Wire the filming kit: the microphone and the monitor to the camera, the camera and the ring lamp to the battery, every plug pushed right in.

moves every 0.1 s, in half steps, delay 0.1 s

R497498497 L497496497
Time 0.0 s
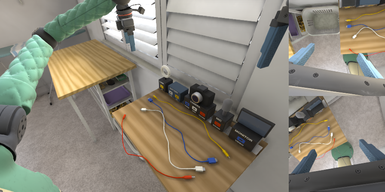C539 R557543301500600500531500405110e531509178 L473567427500600500531500405110e354551447

R497504500
R494516503501502499490
R491540508500504497500
R488568514502504496492
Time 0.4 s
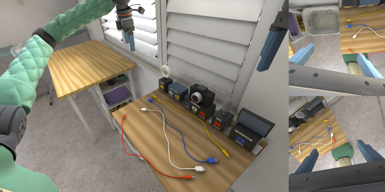C539 R556545302501600500530500405100e531510178 L473567427500600500531500405110e354551447

R486592518502506496500e520532517
R488604516503508494491e519534515
R489610515502508493500e520538517
R488610514502508493492e523544520
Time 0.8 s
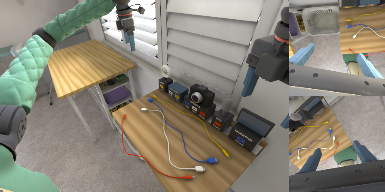C539 R554565305504600501526500403083e534515179 L473567427500600500531500405110e354550447

R487610515503508494500e523542522
R489608515503506494491e523542525
R489608515502506493500e523544528
R488612514502508493492e524546532
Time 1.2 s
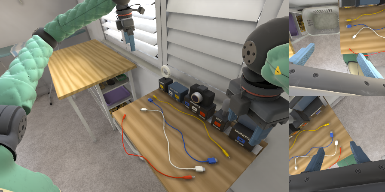C539 R552588309508600502521500402066e538522181 L473567427500600500531500405110e354551447

R488610514502508493500e522546534
R489610515502508493491e522548537
R489608515502508493500e521550541
R489608515502508493492e519550542
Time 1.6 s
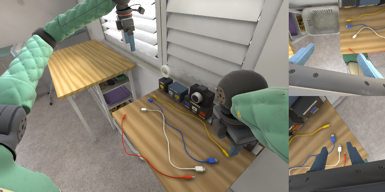C539 R550611312513599502515500401049e541530186 L473567427500600500531500405110e354551447

R489596512502508493500e516546542
R488584514500508494493e515542543
R488568514502506496500e512534540
R491554511502506496500e509530537
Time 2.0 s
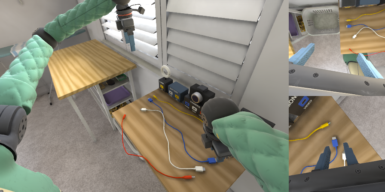C539 R548631316518598501509499400034e545539193 L473567427500600500531500405110e354551447

R491538508502506496500e507524531
R494524505502504496500e506522524
R497512503500502497500
R499504499500500497497
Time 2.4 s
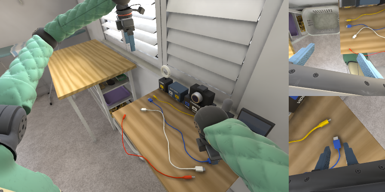C539 R547639318520598501506500400034e546542198 L473567427500600500531500405110e354551447

hold
hold
hold
R499496499
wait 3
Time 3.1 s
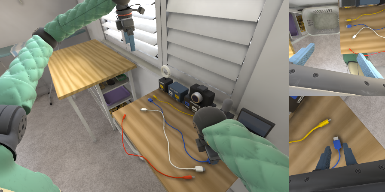C539 R547639318521598501506500400031e546543198 L473567427500600500531500405110e354550447

hold
hold
R499494496
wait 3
R497506497
R497516497501500501500
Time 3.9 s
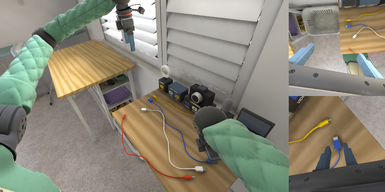C539 R547639318521598501506500400031e546542198 L473567427500600500531500405110e354550447

R497524497
R500526497500498500500
R499520499
R499514499500500500500
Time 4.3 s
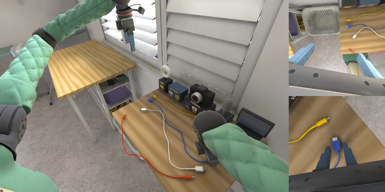C539 R546644318521598502507500400031e546545198 L473567427500600500531500405110e354550447

hold
hold
hold
R497498497500500500469
hold
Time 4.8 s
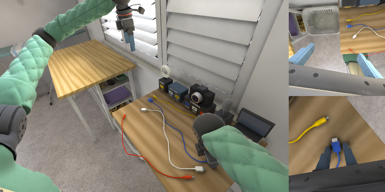C539 R546646318521598501507500400031e547547199 L473567427500600500531500405110e354551447

R499498499
hold
hold
hold
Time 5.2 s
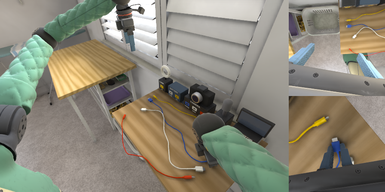C539 R546646318520598501507500400018e547547199 L473567427500600500531500405110e354550447

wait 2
R500490497500496500500 L505500490501496499500
R503480497500492500500 L512506484501490499494
R507462499500486500500 L521516476500480497500e527496503
R514452501500480500500 L525522472502472496488e528500504
R527454506501474501500 L524528473502468496500e525500504
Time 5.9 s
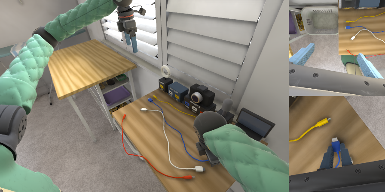C539 R547643318520598502512500401018e546545198 L475569425501600500538500407105e356550447

R541460509501468501500 L521530476503464494495
R553476514500464500500 L520532477503462494500
R564486520501462499500 L521532478503462494494
R563494522501466499500e505520517 L519532480504464496500
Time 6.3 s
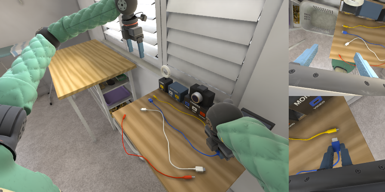C539 R555635320519598507533500406018e546544195 L480576420504600503560500420093e359550448

R558498520501470499500 L517532480504464496495
R544504519500476500500 L517530480504462496500
R535508517500482500500 L517530480504462496494
R521506511501490499500 L518530478504464496500e532498503
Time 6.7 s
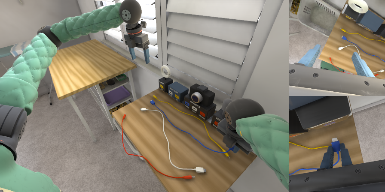C539 R567635325516598511553500415018e547547197 L484583416505600507579500438082e362549448

R513502505501494499500 L518530478504464496495e534494502
R504500502 L517532480504462496500e537486499
L517530480506462497494
L517532480506462497500
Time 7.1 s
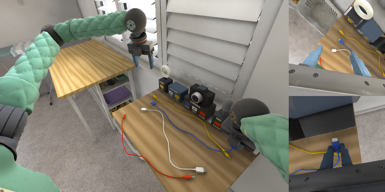C539 R570637327516598512557501418018e547549198 L488590413505599512592500461071e367548448

L517534480506462497495
L517532480506462497500
L515530478504464499494
L515530478506464500500
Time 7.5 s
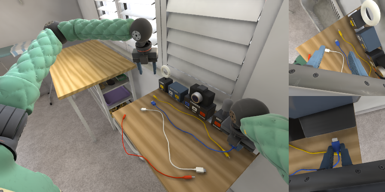C539 R570637327516598512557501418018e547549198 L492598409502599517599500487060e374545448

L517532480506462500495
L517532480506462500500
L517530480506462500494e557498497
L515532478506462500500e560498494
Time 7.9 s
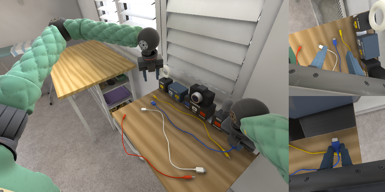C539 R570637327516598512557501418018e547549198 L496605405497598520599500514049e382542447

L515532478506464500495
L515532478504464502500
L515532475504462502495
L518536473504464502500
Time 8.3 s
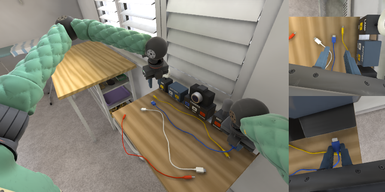C539 R570637327516598512557501418018e547549198 L499612401491597522592500539038e392541446

L521540473504468502500
L518534475504478502500
L514524482503486500500e549494488
L505508490500494500500
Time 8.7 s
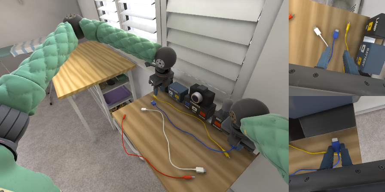C539 R570637327516598512557501418018e547549198 L503620396484596522581500559033e404540443

hold
L497498497500500500500
hold
hold
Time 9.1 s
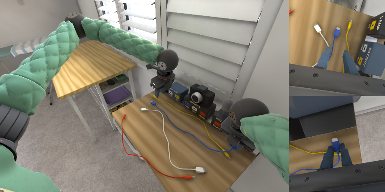C539 R570637327516598512557501418018e547549198 L504622396483596522579500561033e405539443

R503498500
R506496503500500497500
R508496506
R510496508
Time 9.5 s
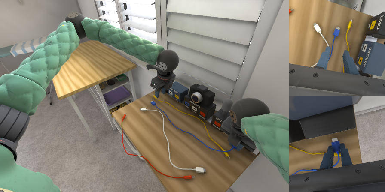C539 R571637327517598512557500418018e547549199 L504622395483596522579500561033e406539443

R511498506501500499500
R510498505
R510496505
R510496505
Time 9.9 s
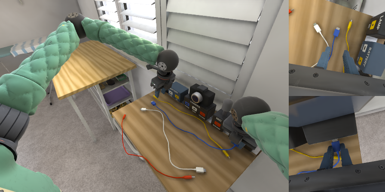C539 R573637329518598512557500418018e547549200 L504622395483596522579500561033e406539443

R512498508 L499496499
R515498508
R514498506
R510498505
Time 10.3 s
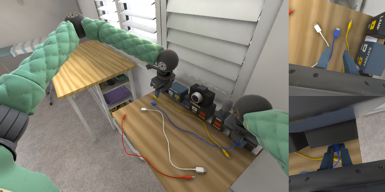C539 R575637330517598512557500418018e547550202 L504622395483596522579500561033e406539443

hold
hold
R504498499
R497498494
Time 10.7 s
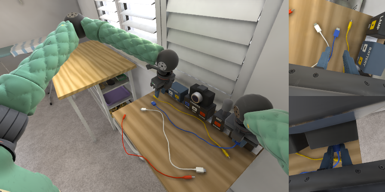C539 R575637330517598512558500418018e547550203 L504622395483596522579500561033e406539443

hold
R496498496
hold
hold
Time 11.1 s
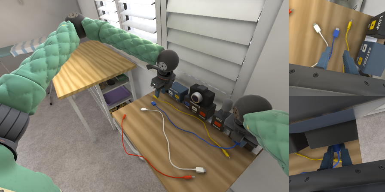C539 R575637330518598513557500418018e547550202 L504622396483596522579500561033e406539443

hold
R499498499
R501498499500500500513
hold
hold
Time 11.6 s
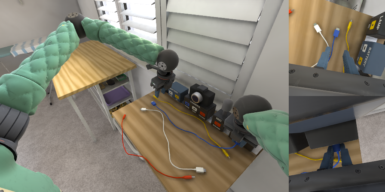C539 R575637330518598513557500418024e547550202 L504622395483596522579500561033e406539443

hold
hold
hold
L493502504
L485510511500502500500
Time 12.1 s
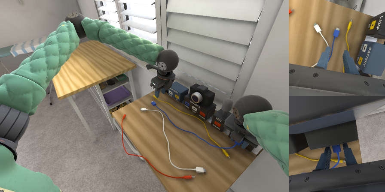C539 R575637330518598513557500418031e547550202 L504622396483596522579500561033e406539443

R499496499 L473522521500506500500e479544516
L465530529500508500500e469558520
L462540532500510500500
L466546525500510500500
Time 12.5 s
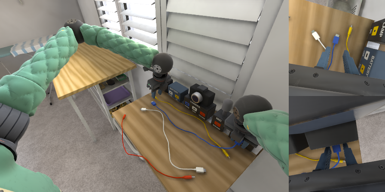C539 R575637331518598513557500418031e547550202 L499628401484596522582500558033e399546446

L478546514500510500500e491538508
L491540505500508500500e507540505
L497530500500506500500e511532503
L499520499500504500500
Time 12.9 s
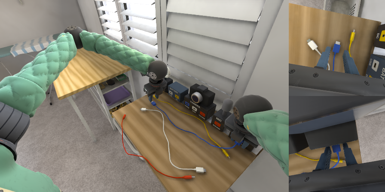C539 R575637330518598513557500418031e547550202 L495637404485596523585500552033e394553448

hold
L497498497501502499500
hold
L500496497
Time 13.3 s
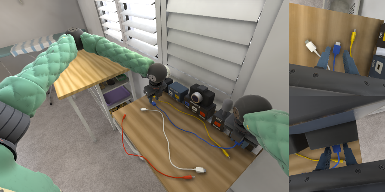C539 R575637330518598513557500418031e547550202 L495639404486596524586500551033e394556449

hold
hold
L499494496
hold
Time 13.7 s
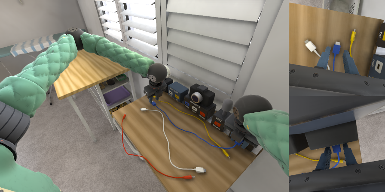C539 R575637330518598513557500418031e547550202 L495639404486596524586500551033e394556449

hold
hold
L500504497
L500514497
L499522496
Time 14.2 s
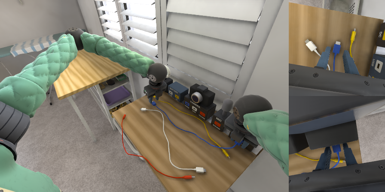C539 R575637330518598513557500418031e547550202 L495639404486596524586500551033e394556448

L499524496
L499520499
L499514499500498500500
hold
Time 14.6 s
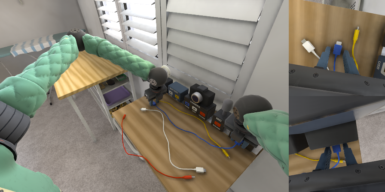C539 R575637330518598513557500418031e547550202 L495644403486596524586500551033e396557449

hold
L499496499
L499496499500500500467
hold
hold
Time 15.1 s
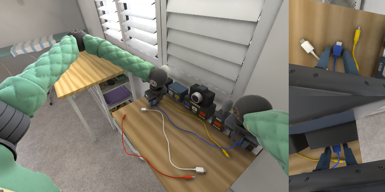C539 R575637330518598513557500418031e547550202 L495646403486596524586500551033e396558449

hold
hold
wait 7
R497490497 L497488497500504500500
R495482494 L499478496500508500500
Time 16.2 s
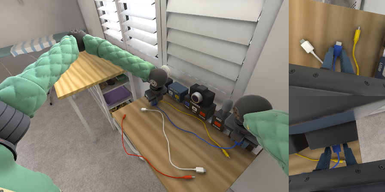C539 R575637330518598513557500418031e547550202 L495645403486596524586500551018e396558449

R490472492500502500500 L503464492500514500500e510484496
R488466489500506500500 L509452489500520500500
R488468489500516500500e497484511 L513452485500528500500
R491474490500526500500 L519462483500532500500
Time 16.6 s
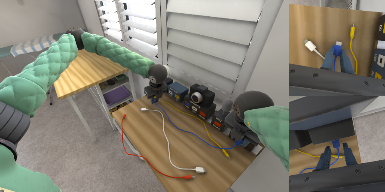C539 R574632329518598512555500416031e547548200 L497638402489596525591500541018e395555448

R492480494500532500500 L525476480500536500500
R493486493500536500497 L529486479500538500500
R495488491500538500500 L531492477500540500500
R495486491500538500500 L531492475501540499500e537488491
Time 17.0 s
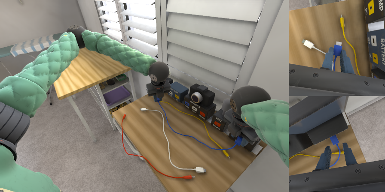C539 R572628328521598507534500406030e546543201 L502634398495596527599500516018e398553447

R493486493500538500500 L531490475501540499500
R492486491500538500500 L531490475500540500500
R492488491500538500500e497492527 L530492476500538500500
R493488493500538500500 L531492475500538500500
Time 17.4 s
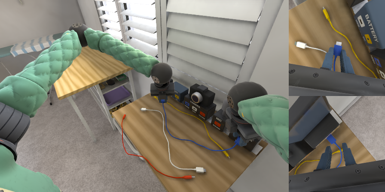C539 R571626327522598502507500400028e545540203 L509633394503596527599500487018e404551446

R492486494500538500500 L531492475499538499500
R493488493501538501500 L530492473499540499500
R493488493501538501500 L528492475500540500500e532496490
R492488491500538500500 L530490473500540500500e533492489
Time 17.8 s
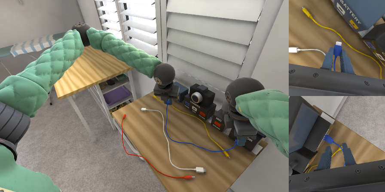C539 R570625326521598496480500402028e544537206 L515632389511596525592500461018e408550445

R492486491500538500500 L532490473500540500500e532492490
R492486491500538500497 L530492473500538500500
R492486494500538500500 L528494475500538500500
R492488494500538500500 L528496477499536499500
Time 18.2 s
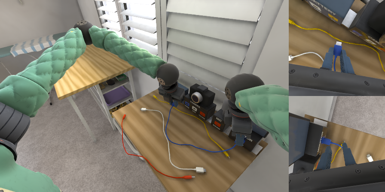C539 R569622324519598490454500411027e543535207 L522631384517596521578501437018e412548444

R492488494500538500500 L528500486499532499500
R492488491500538500500e498498521 L526506493500526500500
R492486491500538500500 L523514501501520499500
R490486492500538500500 L520520504501514499500e520506495
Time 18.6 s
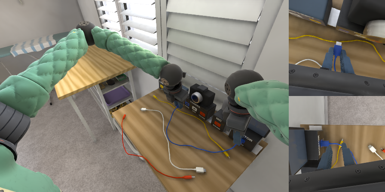C539 R567620323516598485432500427025e543533209 L528633382521596517562500422018e415549443

R490484492501536501500 L514516506500508500500
R489482491501532501500 L508506503500504500500
R490482492500522500500 L501502501
R490484495500514500500
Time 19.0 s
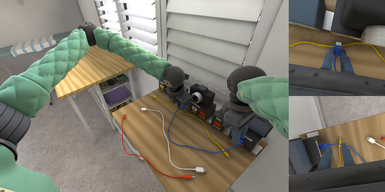C539 R566618322511598483416500446025e542531210 L530636383522596516558500418018e417549442

R493490495
hold
R499498496500500500500
hold
R499496499
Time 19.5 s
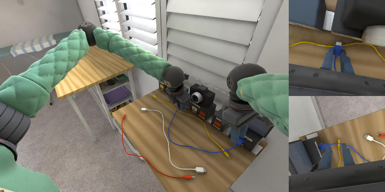C539 R565616322510598482414500450025e542530210 L530636383522596516558500418018e417550443

L503496500
L506498503501502499500
L510498505
L512498508
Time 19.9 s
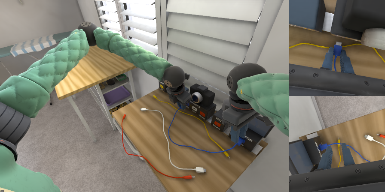C539 R565616322510598482414500449025e542530210 L531636384523596516557500418018e417550442

L514496506
L511496506
L510496505
L510496505
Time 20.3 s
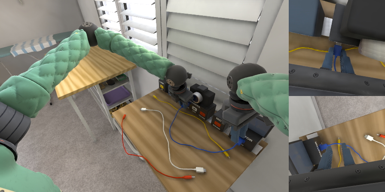C539 R565616322510598482414500449025e542530210 L534636386523596516557500418018e418550442

L512498508
L517498509
L515498511
L511498506
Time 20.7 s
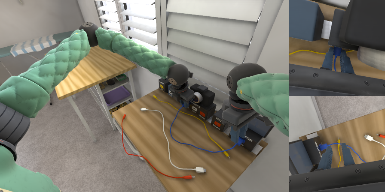C539 R565616322510598482414500449025e542530210 L535636387522596516557500418018e419550442

L512498508
hold
hold
L514498509
L517498509
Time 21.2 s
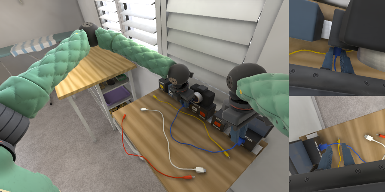C539 R565616322510598482414500449025e542530210 L535636387521597515557500418018e419550442

hold
hold
L506498503
L497498497e504500499
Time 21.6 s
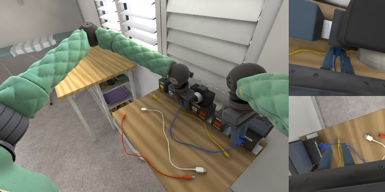C539 R565616322510598482414500449025e542530210 L535636387520597515557501418018e420550442

L496498496
hold
hold
hold
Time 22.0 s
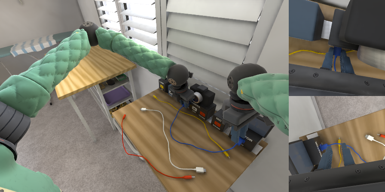C539 R565617322510598482414500449025e542530210 L535636387523596516557500418018e419550442

hold
hold
L499496496
L501496499500500500513
hold
